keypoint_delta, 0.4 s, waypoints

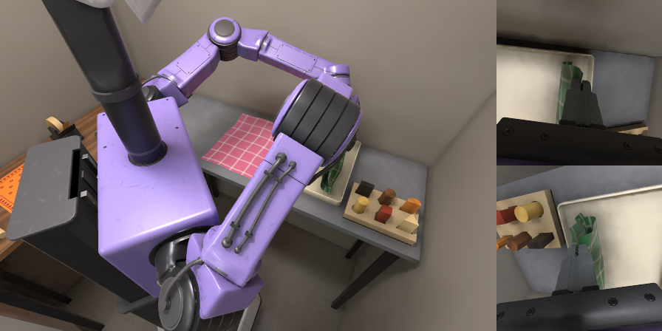R 238 554 499, 28 95 -15, -83 32 45, 2. L 329 555 665, 43 89 14, 78 -30 -55, 2. Base. Camera 693, -2 76 65, 100 2 0

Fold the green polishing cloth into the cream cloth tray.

R448555528504498497496501501 L450554528502498498495501503 B500500500
